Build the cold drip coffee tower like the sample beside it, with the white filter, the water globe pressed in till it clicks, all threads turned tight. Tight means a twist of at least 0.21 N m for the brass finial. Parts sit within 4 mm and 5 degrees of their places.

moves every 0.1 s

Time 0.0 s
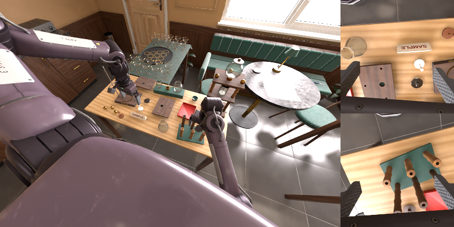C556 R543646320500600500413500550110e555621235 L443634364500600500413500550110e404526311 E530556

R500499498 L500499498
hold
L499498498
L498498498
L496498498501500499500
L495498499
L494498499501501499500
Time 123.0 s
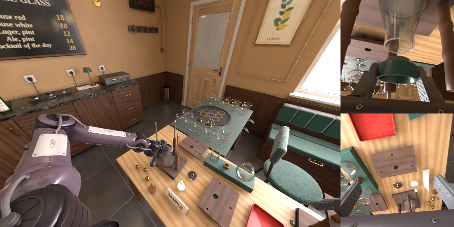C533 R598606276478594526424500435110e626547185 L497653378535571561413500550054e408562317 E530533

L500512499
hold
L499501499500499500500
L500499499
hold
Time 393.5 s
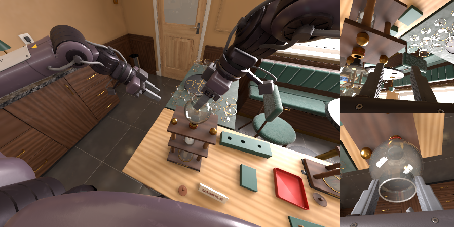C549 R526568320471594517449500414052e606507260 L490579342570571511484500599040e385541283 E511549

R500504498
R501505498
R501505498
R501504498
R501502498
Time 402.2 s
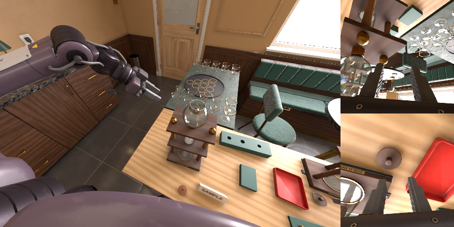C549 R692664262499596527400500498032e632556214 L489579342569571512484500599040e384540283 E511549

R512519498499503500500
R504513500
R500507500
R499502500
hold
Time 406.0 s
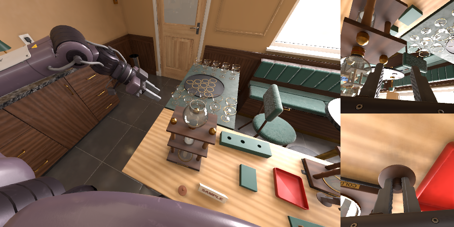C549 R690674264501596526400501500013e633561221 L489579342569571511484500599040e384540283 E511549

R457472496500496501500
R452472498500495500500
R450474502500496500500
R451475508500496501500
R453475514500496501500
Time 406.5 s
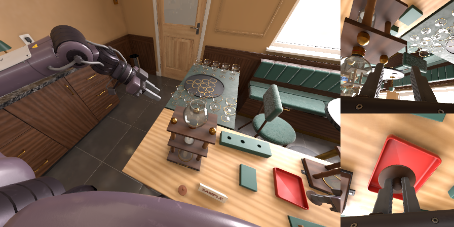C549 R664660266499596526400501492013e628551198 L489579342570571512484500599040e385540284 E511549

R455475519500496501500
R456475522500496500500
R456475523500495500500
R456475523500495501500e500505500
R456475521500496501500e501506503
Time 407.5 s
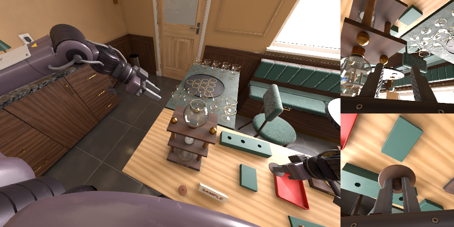C549 R615631288495597526403501477013e628551197 L490578342569571512484500599040e385540284 E511549

R456472517500497501500
R458470517
R459468516499498500500
R462468515
R475477510
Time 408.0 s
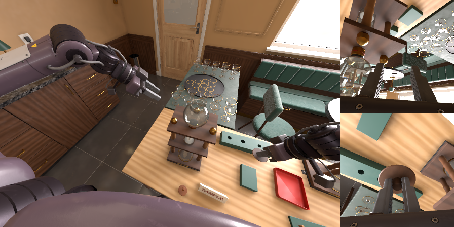C549 R593615297494597525404501473013e633552215 L490578342570571511484500599040e385540283 E511549

R488488504
R493493501e501496508
R492493501501500501500e500492508 Le501497500
R493493502e500490507 Le501499500
R494492502500500500500e500491508
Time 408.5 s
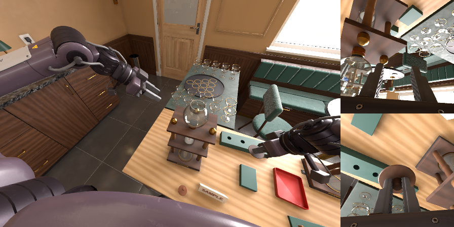C549 R589612298493597525404500474013e633551220 L489579342570571512484500599040e385540283 E511549

R494490502e499491510
R494491502e500493509
R493492501e499493509
R493492501e499492509
R490489503e499488511
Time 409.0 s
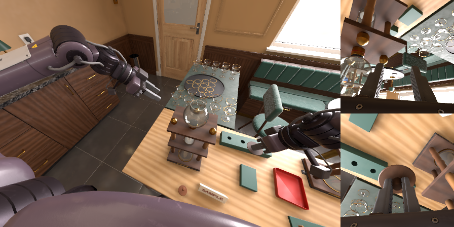C549 R586608299493597525404500473013e633547224 L490579342570571511484500599040e385540283 E511549

R481476507e497476520
R472463510500501500500e492465530
R467457511500502500500e487455529
R466457511e481449523
R467457511500501500500e476447517
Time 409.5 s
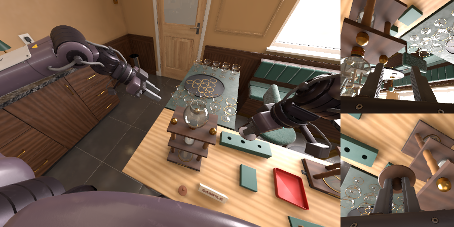C549 R569586305494597525403500476013e628526236 L490579342570571511484500599040e385540283 E511549

R468458511500502500500e473453515
R467460511500502500500e470457513
R464462512500502501500e467460513
R461465513501502501500e466466517
R459469514501502500500e465473521
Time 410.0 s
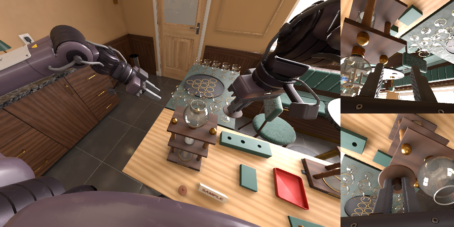C549 R549565313495597526402501480013e610502244 L490579342570571512484500599040e385540283 E511549

R458475514500502500500e464478523
R458481514500502501500e464482523
R462489513e468487521
R468498510501501500500
R478507507
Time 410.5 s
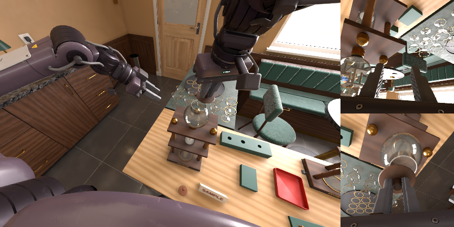C549 R528559320497597526401501483013e592493255 L490579342570571511484500599040e385540283 E511549

R487512504500501501500
R495513501
R500510499
R502505498
hold
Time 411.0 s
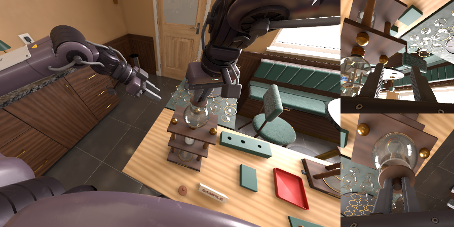C549 R525565321496597525401500484013e590494259 L490579342570571511484500599040e385540283 E511549

hold
hold
hold
hold
R502500498
R504500498
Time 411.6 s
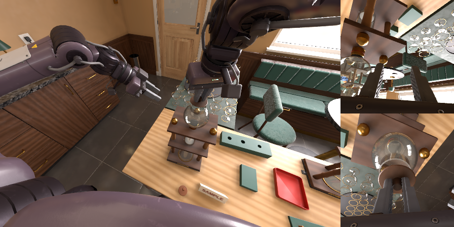C549 R526565321496597525401500484013e590494259 L490579342570571511484500599040e385540283 E511549

hold
hold
hold
R501502498
R501504498
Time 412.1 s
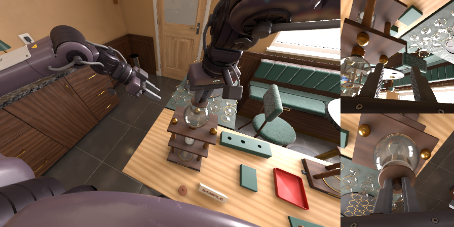C549 R526565321496597525401500484013e591495259 L490579342570571511484500599040e385540283 E511549

R501505498
R501506498
R501507498
R500506498
R500503499
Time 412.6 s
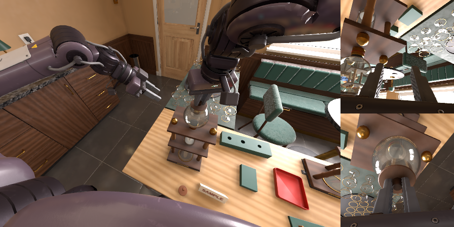C549 R526568321496597525401500484013e591496260 L490579342570571511484500599040e385540283 E511549

hold
hold
hold
R501501499500500500515
hold
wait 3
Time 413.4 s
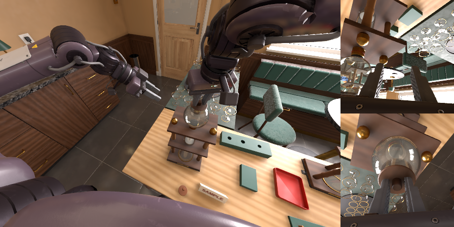C549 R526569321496597525401500484028e591496261 L490579342570571511484500599040e385540283 E511549

hold
R501497497
R501493496
R502487495e498495493
R503482494501499500500e499493490
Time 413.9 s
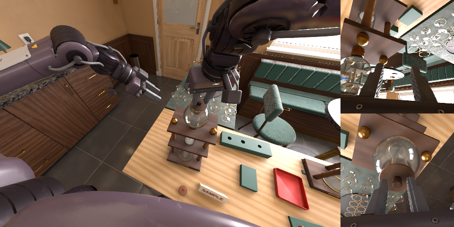C549 R526566320496597525401500484028e591495258 L490579342570571511484500599040e385540283 E511549

R508483493501498500540e504497489
R516489492501497500540e513501488
R525495492502494501540e522506484
R534497491503491501540
R538498489503490501540
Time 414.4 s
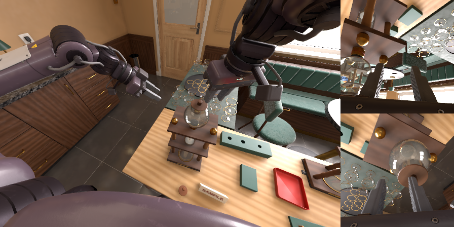C549 R537560316493596528403500474041e602497249 L490579342570571511484500599040e385540283 E511549

R536499489503491501539
R531499490503492500500
R525499492502493500500
R518500494501495500500
R512500496501496500500e507505490
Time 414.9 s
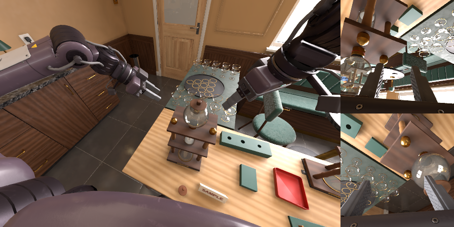C549 R552560312487594531408500460080e615506239 L489578342570571512484500599040e385540283 E511549

R507499497
R503499498
hold
hold
hold
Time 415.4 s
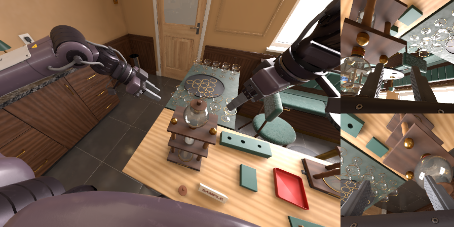C549 R554560312486594531409501459080e616506237 L490579342570571511484500599040e385540283 E511549

hold
hold
R499499498
hold
hold
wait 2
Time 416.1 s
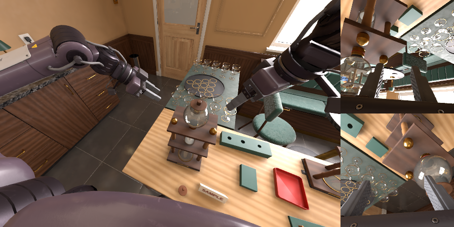C549 R554560312486594531409501459080e616506237 L490579342570571511484500599040e385540283 E511549

hold
hold
hold
hold
hold
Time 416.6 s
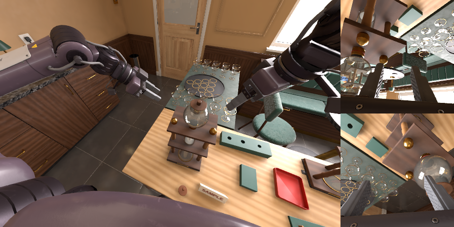C549 R554560312486594531409501459080e616506237 L490579342570571511484500599040e385540283 E511549

done
